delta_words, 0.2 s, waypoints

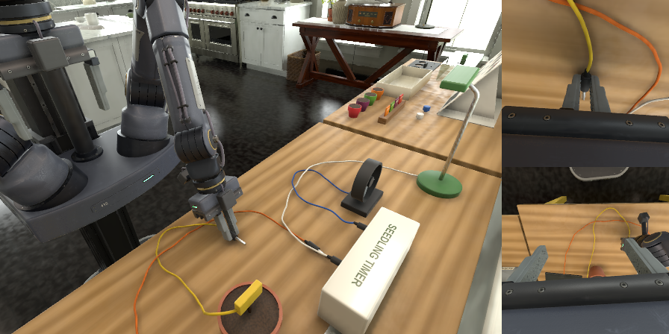R -291 180 407, 0 100 0, 60 0 80, 110. L -65 506 456, 26 94 -22, 65 0 76, 12. Base. Camera 529, -2 58 82, 100 3 0

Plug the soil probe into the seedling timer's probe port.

R away 1 tipaway 0 L right 57 up 46 away 3 cw 1 close 12 B501500500
